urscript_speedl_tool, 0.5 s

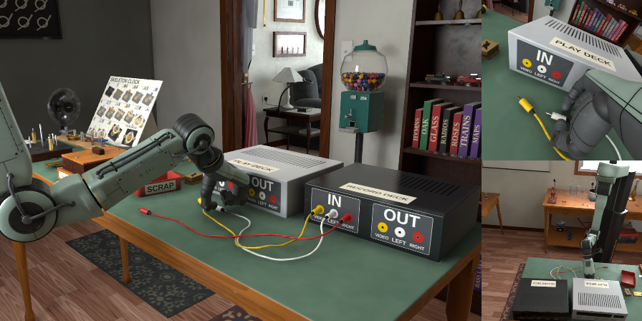R -55 398 1021, -17 97 20, 77 1 63, 9, tips 22 37 129, 24 77 130, 8 52 89, -13 49 80. Base. Camera 405, 0 26 97, 100 1 0

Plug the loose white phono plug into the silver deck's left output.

speedl(in_tool([-0.001, 0.000, 0.020, 0.00, 0.00, -0.01]), a=5)
rq_move(235)
set_thumb([0.000, 0.000, 0.000])
set_index([0.000, 0.000, 0.000])
set_middle([0.000, 0.000, 0.000])
set_ring([0.000, 0.000, 0.000])
set_base([0.000, 0.000, 0.000])
